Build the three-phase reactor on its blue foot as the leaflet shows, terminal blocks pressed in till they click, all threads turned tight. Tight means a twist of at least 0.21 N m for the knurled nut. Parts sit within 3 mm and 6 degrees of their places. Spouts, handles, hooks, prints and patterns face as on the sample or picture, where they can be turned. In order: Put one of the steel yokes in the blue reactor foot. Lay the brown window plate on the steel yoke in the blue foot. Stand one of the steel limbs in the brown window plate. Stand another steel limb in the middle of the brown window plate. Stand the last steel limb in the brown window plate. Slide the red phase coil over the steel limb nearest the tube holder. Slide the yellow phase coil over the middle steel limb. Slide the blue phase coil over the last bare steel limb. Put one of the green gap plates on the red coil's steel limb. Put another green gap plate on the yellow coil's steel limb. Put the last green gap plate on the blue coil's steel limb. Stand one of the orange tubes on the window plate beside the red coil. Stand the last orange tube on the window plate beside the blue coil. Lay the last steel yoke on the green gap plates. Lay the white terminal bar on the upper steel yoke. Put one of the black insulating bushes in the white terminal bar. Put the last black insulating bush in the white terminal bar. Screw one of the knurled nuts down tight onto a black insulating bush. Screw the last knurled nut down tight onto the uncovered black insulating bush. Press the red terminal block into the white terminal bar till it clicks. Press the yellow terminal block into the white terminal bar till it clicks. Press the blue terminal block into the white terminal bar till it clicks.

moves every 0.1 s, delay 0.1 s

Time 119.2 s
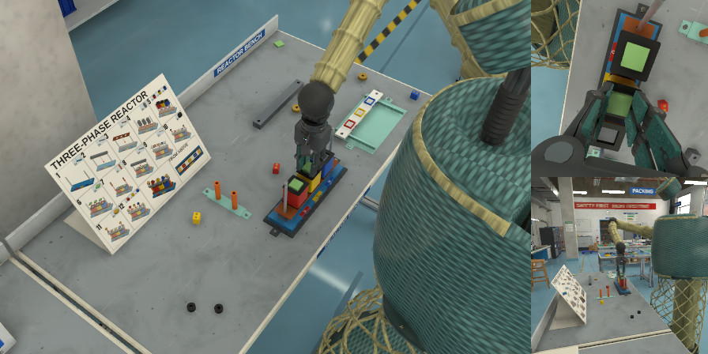C550 R528775493500600500418500557030e592662578

R500504500
R500504500
R500503500
R500503500
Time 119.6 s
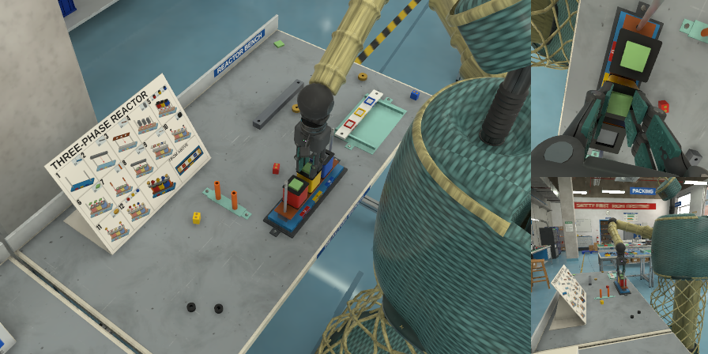C550 R528777493500600500418500557030e592663578

R500503500
hold
hold
R500500499500500500513
hold
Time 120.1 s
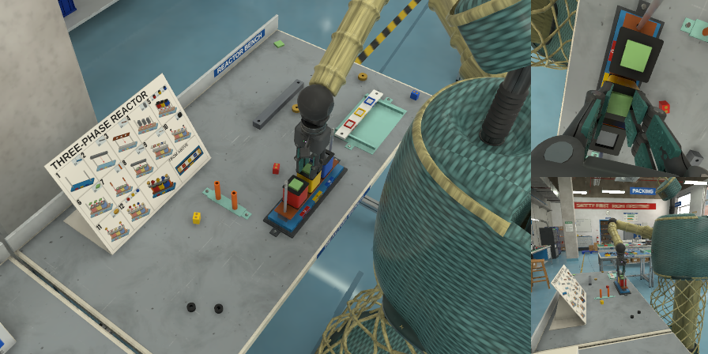C550 R528777493500600500418500557030e592663578

hold
hold
R500498500
R499489502500501500500e507496501
